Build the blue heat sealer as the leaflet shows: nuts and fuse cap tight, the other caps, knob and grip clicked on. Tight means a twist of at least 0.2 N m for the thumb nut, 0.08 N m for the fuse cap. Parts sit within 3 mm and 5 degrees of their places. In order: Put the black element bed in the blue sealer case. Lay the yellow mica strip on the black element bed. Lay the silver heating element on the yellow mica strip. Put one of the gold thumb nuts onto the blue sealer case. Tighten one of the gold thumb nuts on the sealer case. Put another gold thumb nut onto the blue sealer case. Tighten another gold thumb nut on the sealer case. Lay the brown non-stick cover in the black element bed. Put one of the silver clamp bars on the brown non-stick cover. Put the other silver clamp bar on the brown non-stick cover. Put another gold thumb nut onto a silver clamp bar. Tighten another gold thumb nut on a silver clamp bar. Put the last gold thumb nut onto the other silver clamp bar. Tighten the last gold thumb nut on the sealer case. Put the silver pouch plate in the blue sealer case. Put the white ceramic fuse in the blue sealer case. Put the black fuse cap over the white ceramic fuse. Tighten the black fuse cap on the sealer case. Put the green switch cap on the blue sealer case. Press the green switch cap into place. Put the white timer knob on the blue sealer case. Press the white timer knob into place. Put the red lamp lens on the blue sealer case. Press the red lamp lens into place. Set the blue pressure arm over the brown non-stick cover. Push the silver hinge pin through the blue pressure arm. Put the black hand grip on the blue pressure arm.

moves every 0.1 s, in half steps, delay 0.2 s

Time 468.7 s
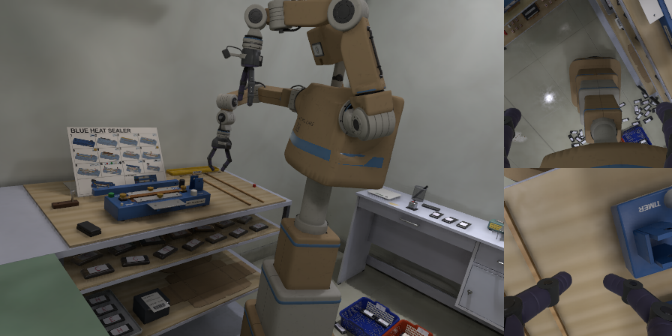C514 R480606646497600498406496466030t500476646i500523647e513516685 L496516526500600500478500598126t500575646i500426647e557449498

R576498602501528497500
R578498606501530497500
R575496605501530497500
R577498604501530497500e603486515 Le495500504
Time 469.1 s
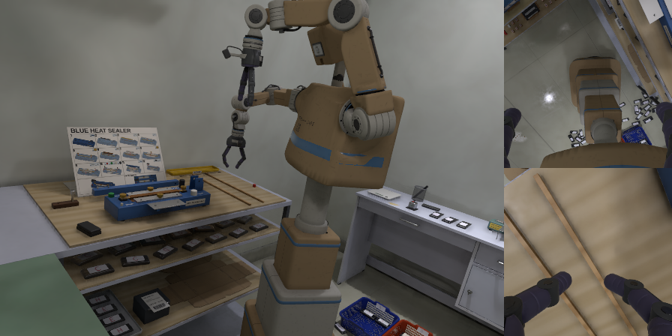C514 R496606669498600498401497487031t500476646i500523647e538518697 L496516526500600500478500598126t500575646i500426647e557449498

R576500602501528497500e592478505
R575502605504528498500e581478499
R572514602504528498500e564490496
R571530595502528499500
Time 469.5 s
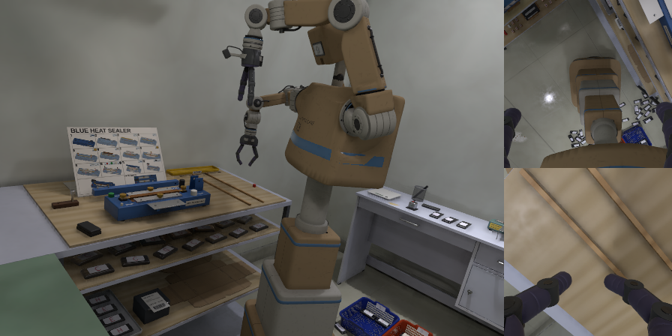C514 R511607692499600499400499509031t500476646i500523647e560514699 L496516526500600500478500598126t500575646i500426647e557449498

R562554584502524499500
R550574568502518499500
R532578543502512499500
R517564519503506501500
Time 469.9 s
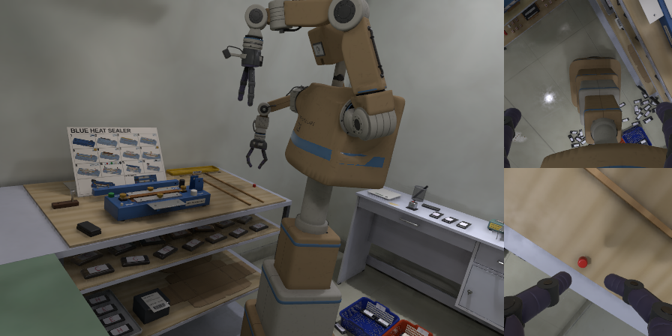C514 R524618710500600499404500526031t500476646i500524647e565515698 L496516526500600500478500598126t500575646i500426647e557449498

R505532502
R504508498
hold
hold
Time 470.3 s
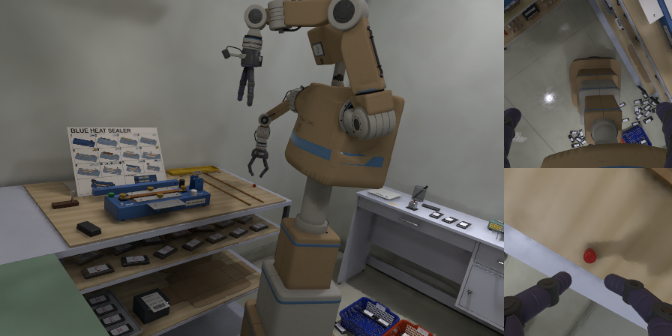C514 R526627713500600500404500529031t500476646i500524647e562517699 L496516526500600500478500598126t500575646i500426647e557449498

hold
hold
R501498497
R500498496
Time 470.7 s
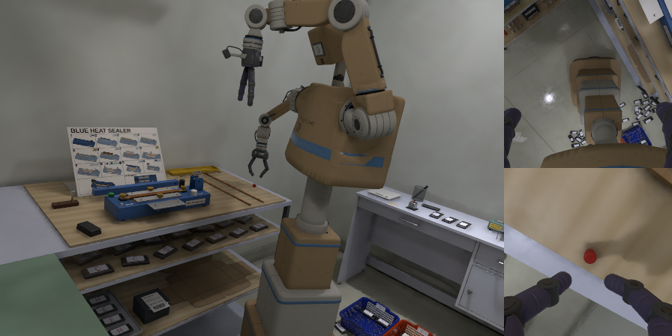C514 R526627713500600500404500529031t500476646i500524647e562517699 L496516526500600500478500598126t500575646i500426647e557449498

hold
R501496497
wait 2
R500522496
R499548492
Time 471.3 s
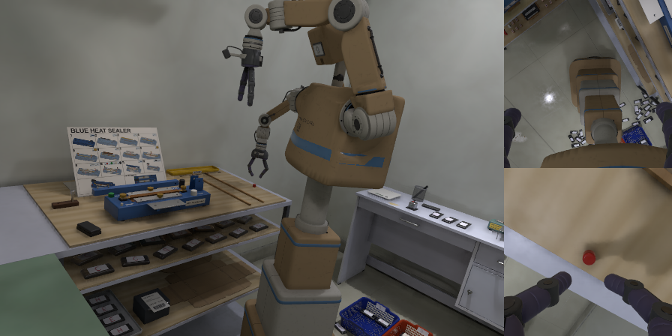C514 R526628713500600500404500529031t500476646i500524647e562517699 L496516526500600500478500598126t500575646i500426647e557449498

R498554495
R498544496e438508499
R501528497e442496497
R505514498e461498496
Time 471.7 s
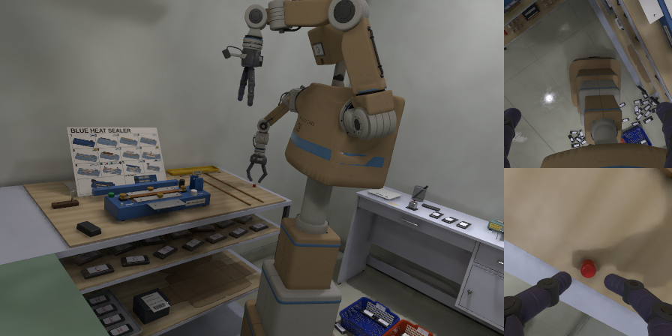C514 R525638712500600500404500529031t500476646i500524647e551520699 L496516526500600500478500598126t500575646i500426647e557449498

R505504496
hold
hold
hold
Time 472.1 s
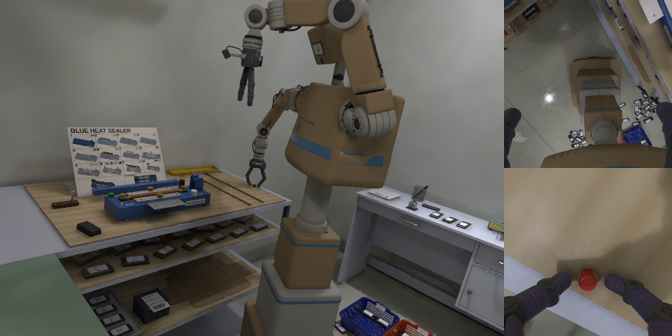C514 R525641712500600500404500529031t500476646i500524647e546520698 L496516526500600500478500598126t500575646i500426647e557449498

hold
hold
R502494499
hold
hold
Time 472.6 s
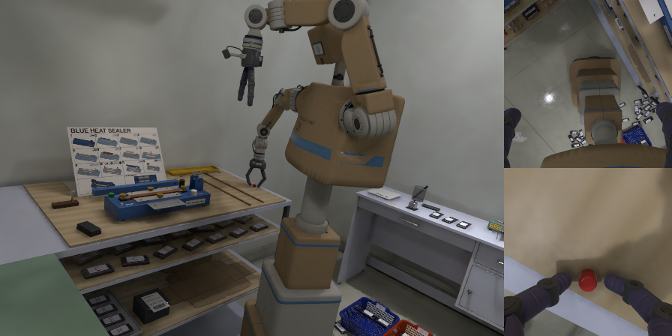C514 R525641712500600500404500529031t500476646i500524647e547520698 L496516526500600500478500598126t500575646i500426647e557449498

R504496498
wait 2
Rt500505500i500494500
R504496498
Rt500505500
Rt500505500i500494500
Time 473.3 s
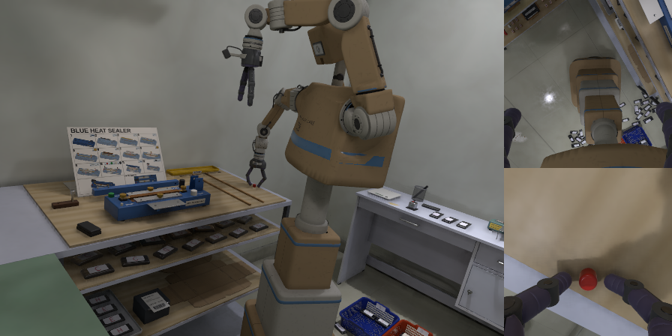C514 R525641712500600500404500529027t500478646i500521647e547520698 L496516526500600500478500598126t500575646i500426647e557449498

Rt500505500i500494500
Rt500505500i500494500
Rt500501499i500498499
Rt500506497i500491496
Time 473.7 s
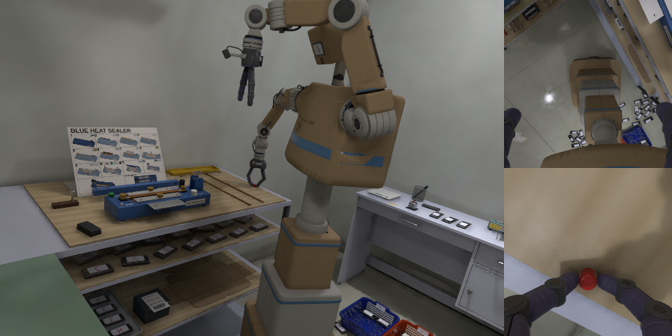C514 R525641712500600500404500529015t500484646i500516647e547520698 L496516526500600500478500598126t500575646i500426647e557449498

Rt500511495i500484492
Rt500514494i500480491
Rt500513495i500481492
Ri500482492
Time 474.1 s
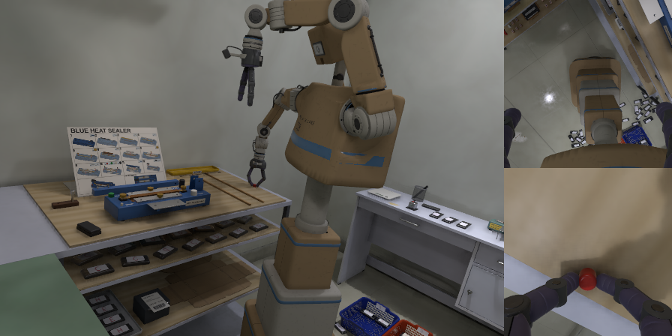C514 R525641712500600500404500529013t500485646i500514646e547520698 L496516526500600500478500598126t500575646i500426647e557449498

hold
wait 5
R503492497
R499482494e503492503
R488474477500494500500e503486503
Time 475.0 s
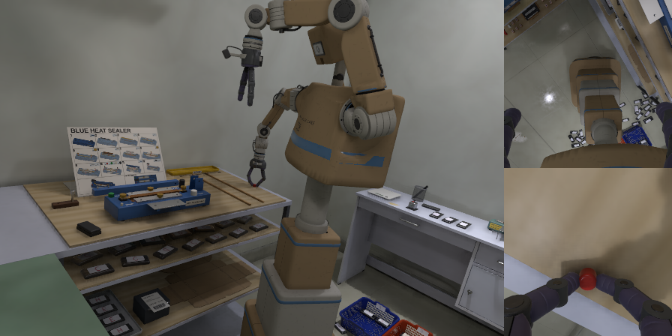C514 R525641712500600500404500529012t500485646i500514646e547520698 L496516526500600500478500598126t500575646i500426647e557449498

R468470448500486500500e493486503
R451468423500478500500e485490500
R438464405500474500500
R431460399500472500500
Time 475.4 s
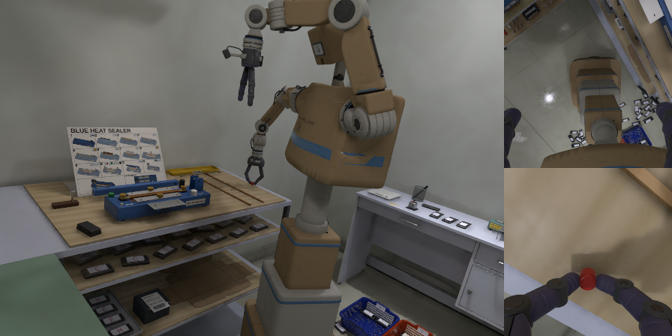C514 R519635702500600500402500520012t500485646i500514646e547517699 L496516526500600500478500598126t500575646i500426647e557449498

R430460397500472500500
R431460395500470500500
R432460397499470498500
R431460395499470498500
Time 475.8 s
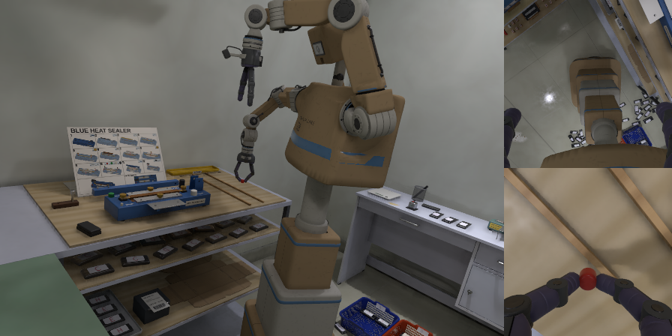C514 R504627681499600500400499499012t500485646i500514646e539518697 L496516526500600500478500598126t500575646i500426647e557449498

R431460395500472500500
R432460397500472500500
R432460397500472500500
R432460397500472500500e402492436
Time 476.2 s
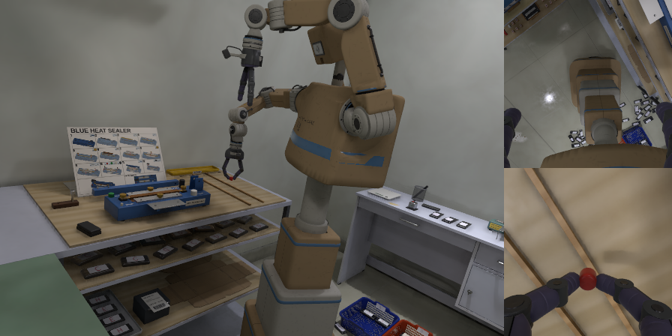C514 R489619658499600500403499477012t500485646i500514646e521521690 L496516526500600500478500598126t500575646i500426647e557449498

R431460395500470500500e403490425
R430458397500470500500e411486419
R434460396499472498500e419480411
R441464408500474500500e431474415
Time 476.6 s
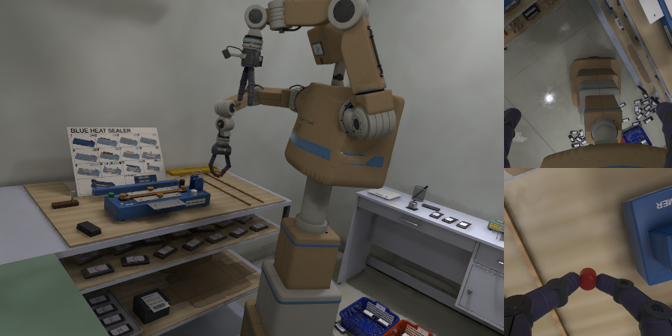C514 R473611636500600500410500456012t500485646i500514646e502519675 L496516526500600500478500598126t500575646i500426647e557449498

R456470430501480502500e454474431
R473480455499488503500e473478455
R488488479498494501500e489490476
Le495506502
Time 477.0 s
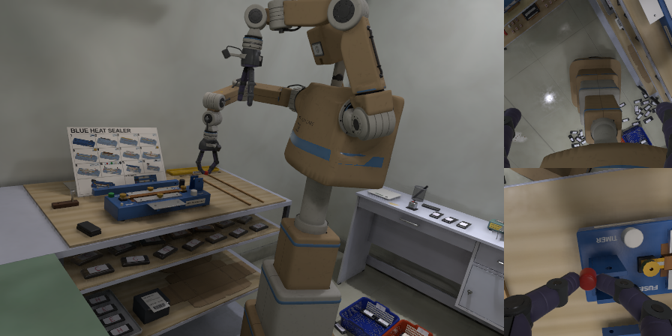C514 R463606621500600500417500444012t500485646i500514646e491514661 L496516525500600500478500598126t500575646i500426647e557449498

hold
hold
B501501500
R504498498 B505502501
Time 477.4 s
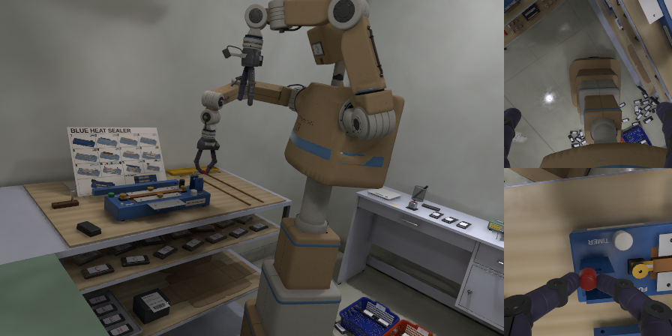C514 R463605620500600499418499443012t500485646i500514646e491513660 L496516526500600500478500598126t500575646i500426647e557449498

B511504503
B516507505
B522510507
B527512508
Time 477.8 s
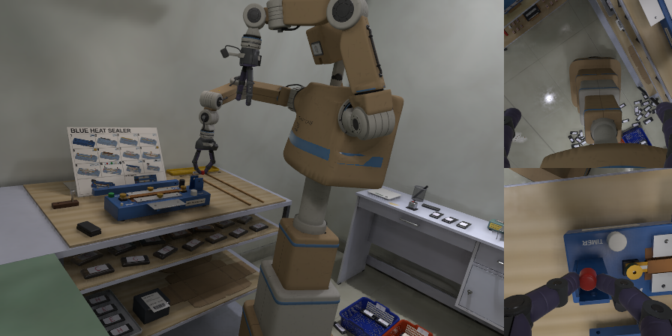C514 R459605617500600499418499442012t500485646i500514646e486513656 L493516523500600500477500597126t500575646i500426647e554449495

B531514509
B536516510
B539517512
B541518513
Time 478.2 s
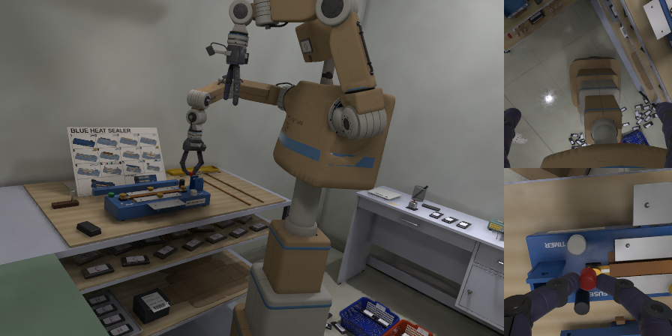C514 R446605605500600499420499440012t500485646i500514646e472513645 L483516512500600500475500597126t500575646i500426647e544449486

B542519512
B545520513
B545520513
B544519513
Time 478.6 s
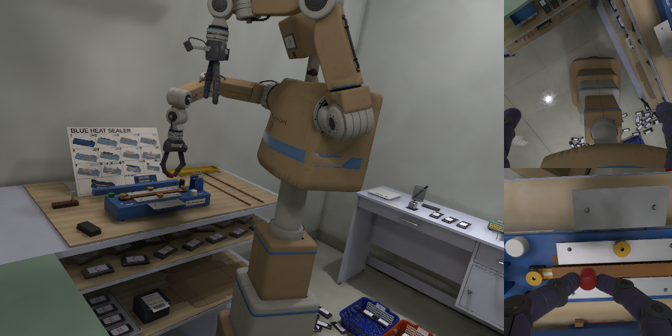C514 R428605588500600499422499437012t500485646i500514646e454513630 L469516496500600500471500596126t500575646i500426647e531449473

B542519513
B541518512
B538517511
B533515510
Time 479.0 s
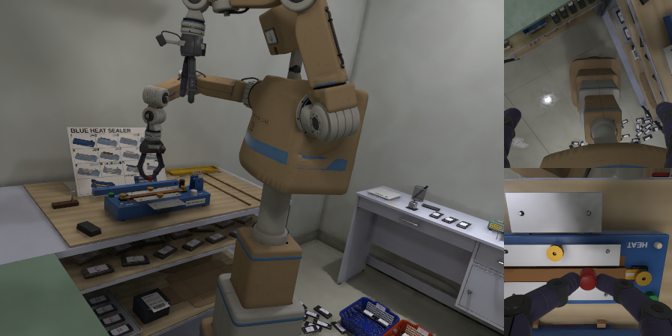C514 R412605571500600499425499434012t500485646i500514646e435513614 L455516480500600500467500595126t500575646i500426647e519449460

B529513509
B525510507
B520508505
B514506504
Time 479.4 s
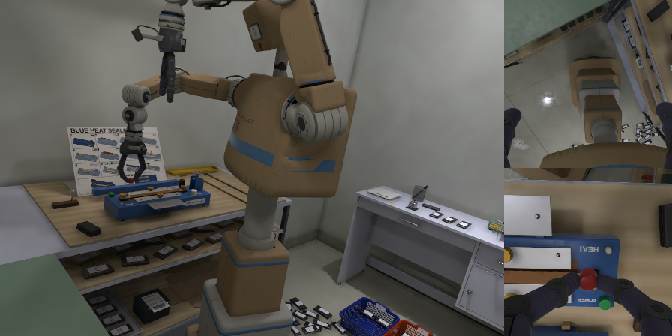C514 R400605558500600499426500432012t500485646i500514646e423513602 L446516469500600500465500594126t500575646i500426647e511449450

B508504503
hold
hold
hold
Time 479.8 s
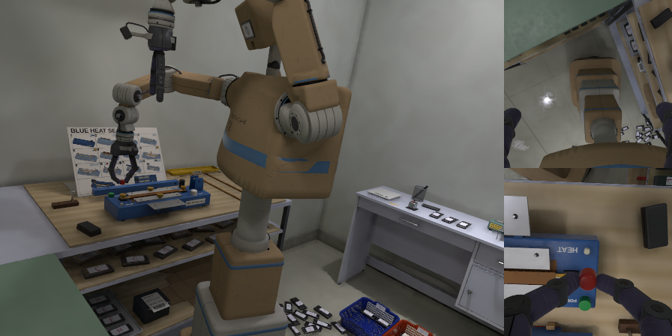C514 R396605554500600499427499432012t500485646i500514646e419513598 L443516465500600500464500593126t500575646i500426647e508449447

hold
hold
hold
hold
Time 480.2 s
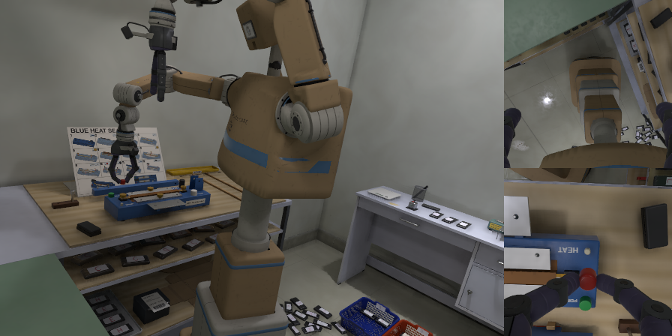C514 R396605554500600499427499432012t500485646i500514646e419513597 L443516465500600500464500593126t500575646i500426647e508449447

hold
R504514500
R505536498
R505552498
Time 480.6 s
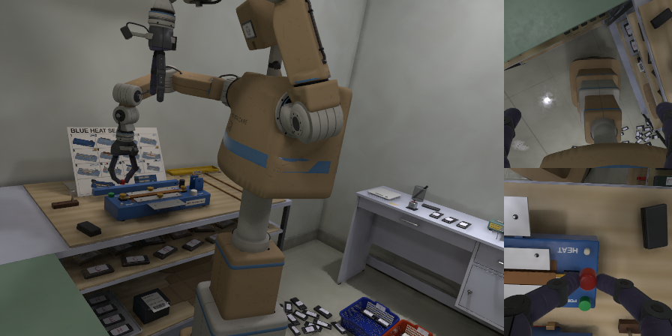C514 R397607554500600499427499432012t500485646i500514646e419514597 L443516465500600500464500593126t500575646i500426647e508449447

R507558497
R507552497
R505538498
R504518500501500502500
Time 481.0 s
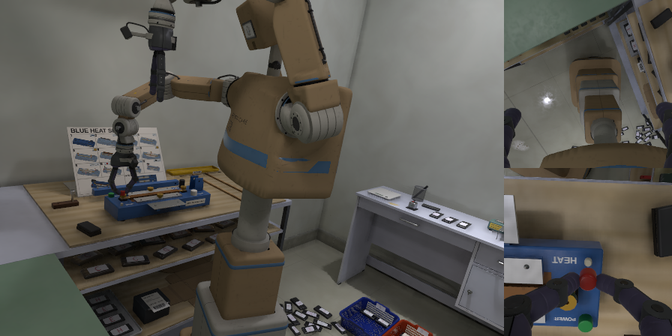C514 R397619554501600499427500432012t500485646i500514646e418521595 L443516465500600500464500593126t500575646i500426647e508449447

hold
hold
hold
R500502496501500497500
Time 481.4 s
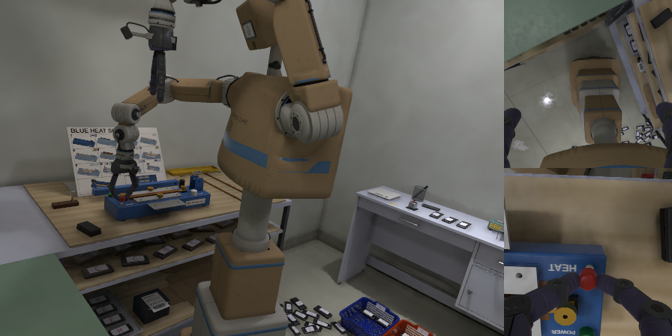C514 R398622554500600500427500432012t500485646i500514646e418522594 L443516465500600500464500593126t500575646i500426647e508449447

R498508496504500494500t500513494i500483493
R498510496
R501508497
R504508500
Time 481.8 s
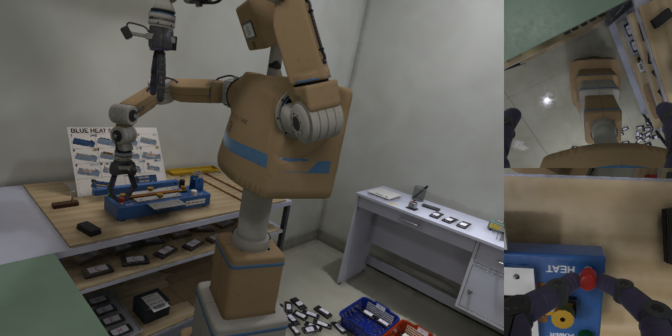C514 R397623553503600501427503432012t500485645i500514646e417524591 L443516465500600500464500593126t500575646i500426647e508449447

R504508500
R503510501
R503512501
R503510501t500510496i500481492
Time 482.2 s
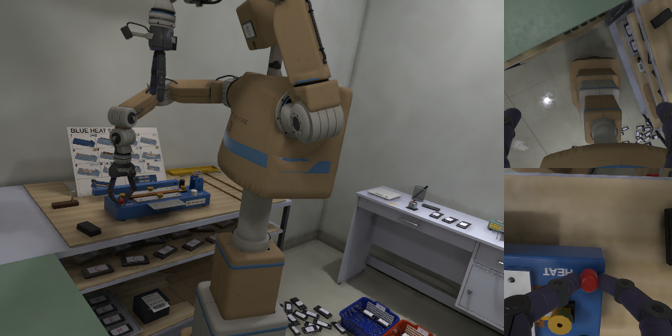C514 R397625553503600501427503432011t500487644i500515646e417525591 L444516465500600500464500593126t500575646i500426647e508449447

hold
hold
hold
R504498498500500500500t500509497i500486495
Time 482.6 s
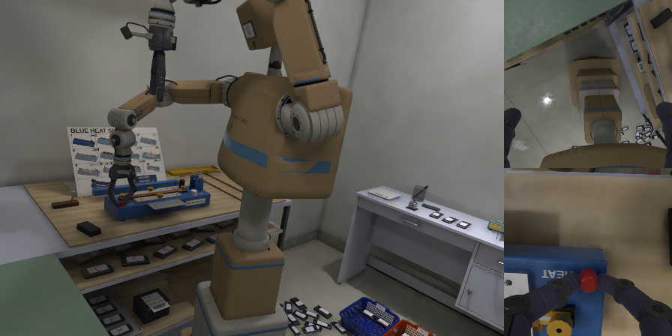C514 R397627554503600501427503432012t500485645i500514646e417526591 L443516465500600500464500593126t500575646i500426647e507449447

R504496498t500503499i500495499
Rt500499500i500501500
R502492499t500497500i500503500
R502486499t500496500i500505500
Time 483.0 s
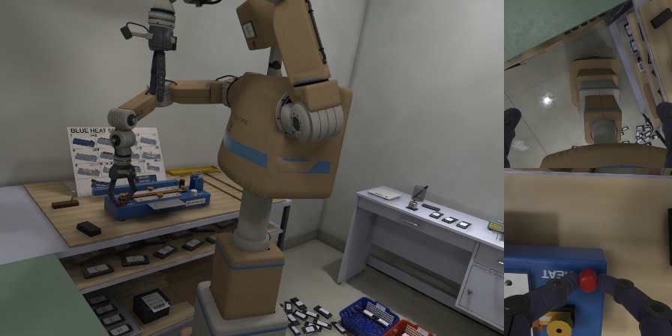C514 R397626554503600501427503432014t500484645i500514646e417525591 L443516465500600500464500593126t500575646i500426647e508449447

R504478498i500504500
R504474498i500504500
R501474497t500498500i500503500
R491482484494500507500t500498500
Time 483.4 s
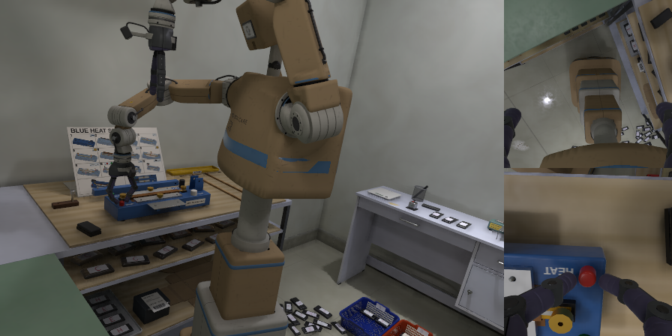C514 R397623554503600501427503432022t500480645i500519646e417524592 L443516465500600500464500593126t500575646i500426647e508449447

R482492473490500513500i500502500e501492502
R485500481492500512500
R494504492t500499500
R504508498
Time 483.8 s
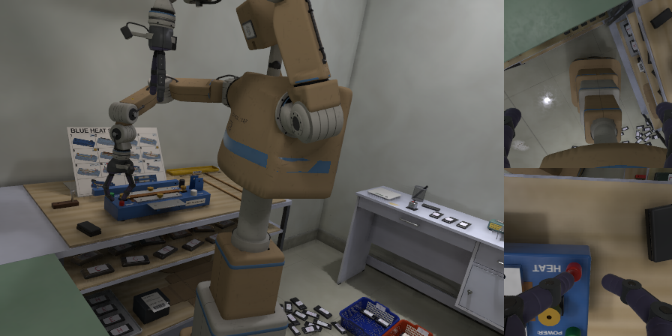C514 R394622550496600497427495432027t500478645i500522646e417522592 L443516465500600500464500593126t500575646i500426647e508449447

R504508498500500500500
Rt500499501
R502506499
hold
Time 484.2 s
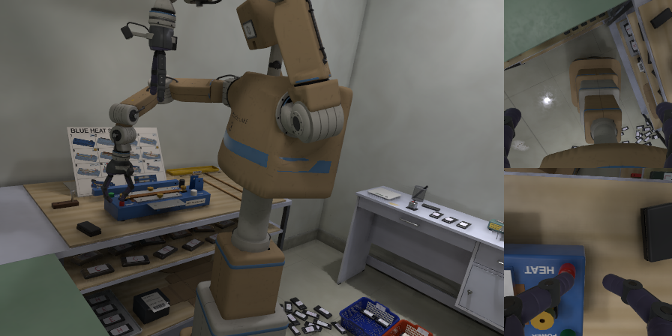C514 R394623550496600497427495432027t500478645i500522646e417523592 L444516465500600500464500593126t500575646i500426647e507449447

Rt500498502
hold
Rt500498502
R503504503t500491502i500507500
R504486514499492503500t500488502i500508500
R504466533501480502500t500486501
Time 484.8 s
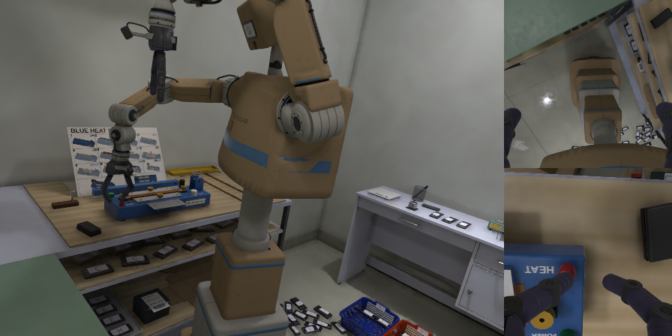C514 R393622550497600497427495432027t500478646i500522646e417523592 L443516465500600500464500593126t500575646i500426647e507449447

R502464569503458501500t500494500
R502476602503438501500t500501499
R502488617503428501500
R500494623504424500500t500503499
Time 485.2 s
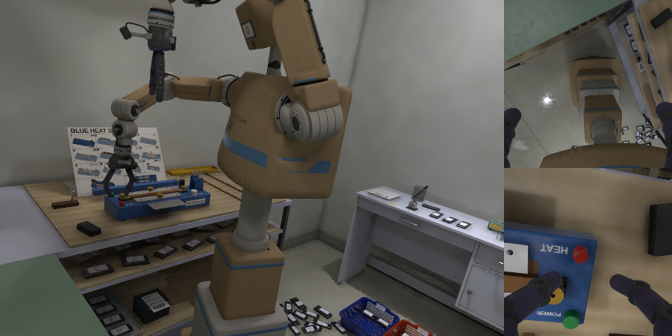C514 R393618560496600497444496417047t500466647i500530646e421518604 L443516465500600500464500593126t500575646i500426647e508449447

R499496621506426499500
R500498623504426500500t500501500
R500496623504424498500
R501496624504422498500e537508538
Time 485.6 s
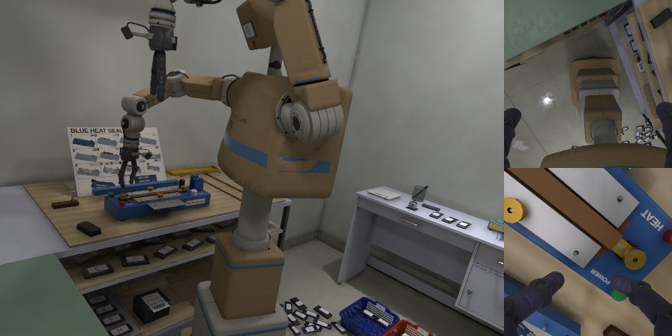C514 R392617587498600498494498400044t500469646i500530646e430516618 L443516465500600500464500593126t500575646i500426647e508449447

R500498618504426500500
R501502616504428500500
R499508592504442500500
R501514565503458501500
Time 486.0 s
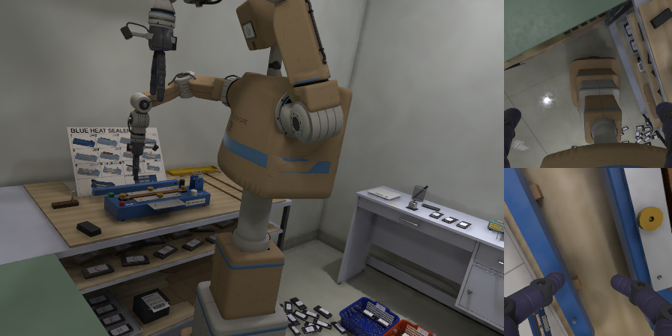C514 R392617613500600499547499412044t500469646i500530646e437517626 L443516465500600500464500593126t500575646i500426647e508449447

R501510532503478501500e497516497
hold
hold
hold
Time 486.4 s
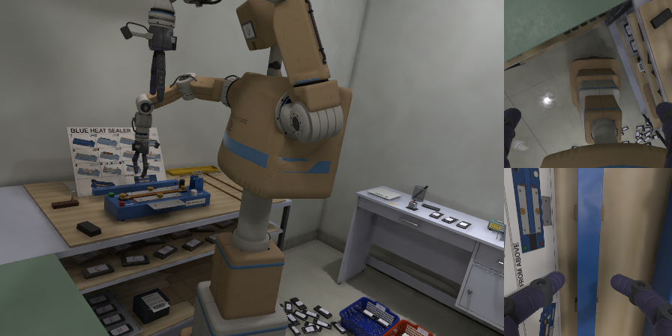C514 R391620625500600500568500427044t500469646i500530646e437519626 L443516465500600500464500593126t500575646i500426647e508449446

R504496498500500500500
R503500497
R501522493
R500544489
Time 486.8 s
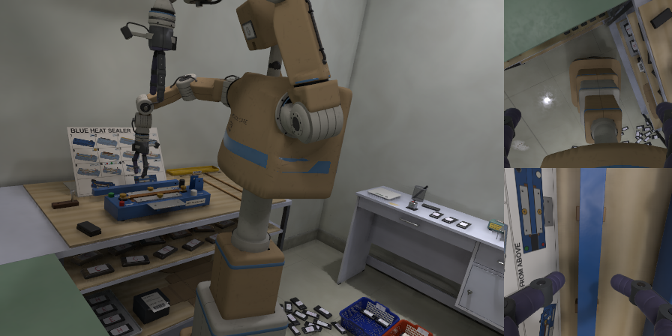C514 R391620625500600500569500427044t500469646i500530646e437519626 L443516465500600500464500593126t500575646i500426647e508449447

R500552489
R501548493
R501532497
R504516498
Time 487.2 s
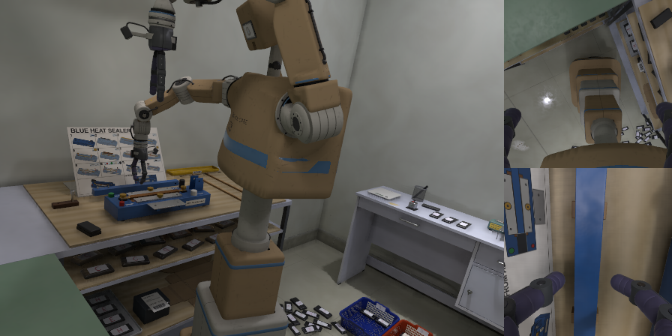C514 R391630623501600500568499427044t500469646i500530646e434525621 L443516465500600500464500593126t500575646i500426647e508449447

R504504498
hold
hold
Rt500505500i500495500
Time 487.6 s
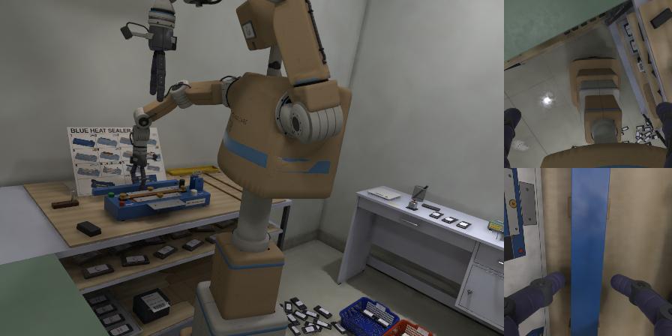C514 R391634623500600500569500427044t500469646i500530646e433527620 L443516465500600500464500593126t500575646i500426647e508449447

R502494499
Rt500505500
Rt500505500i500495500
Rt500505500i500496500
Rt500505500i500496500
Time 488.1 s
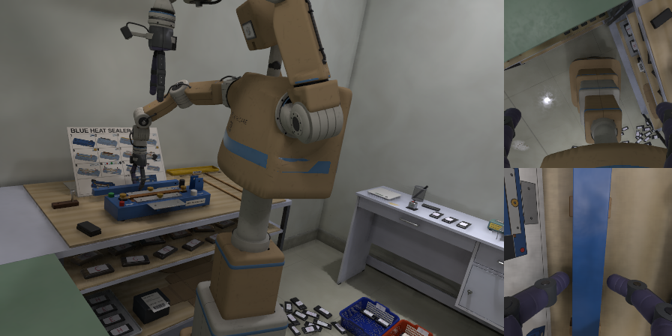C514 R390634623500600500568500427034t500475646i500525646e433527620 L443516465500600500464500593126t500575646i500426647e508449447

Rt500505500i500496500
Rt500500499i500496500
Rt500501500i500499500
R504494498t500511496i500485495
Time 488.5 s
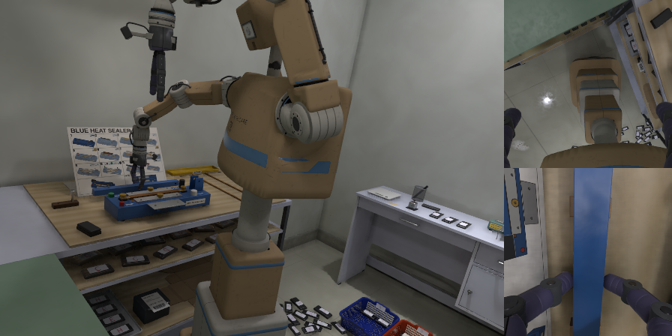C514 R390633623500600500568500427026t500479646i500521647e433527620 L443516465500600500464500593126t500575646i500426647e508449447

R504480498t500522491i500473487
R504462498t500528486i500463480
R504448498t500526487
R505438498500498500500t500526488i500463480
